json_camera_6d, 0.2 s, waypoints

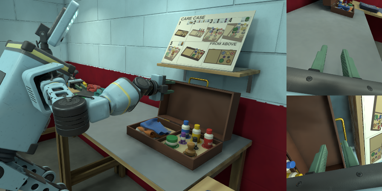R 134 -41 970, 74 -6 67, 10 -98 -19, 32. L -457 -52 1560, 74 44 -51, -64 19 -75, 31. Base. Camera 477, 3 -97 -25
{"right": {"position": [0.134, -0.041, 0.970], "rotation": [-0.667, -0.209, 0.715, 0.100, -0.976, -0.192], "gripper": 0.032}, "left": {"position": [-0.457, -0.052, 1.560], "rotation": [0.232, -0.877, -0.421, -0.636, 0.191, -0.748], "gripper": 0.031}, "base": [0.000, 0.000, 0.000]}

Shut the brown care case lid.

{"right": {"position": [0.163, -0.045, 0.984], "rotation": [-0.667, -0.213, 0.714, 0.123, -0.977, -0.176], "gripper": 0.032}, "left": {"position": [-0.457, -0.052, 1.560], "rotation": [0.232, -0.877, -0.421, -0.636, 0.190, -0.748], "gripper": 0.031}, "base": [0.000, 0.000, 0.000]}
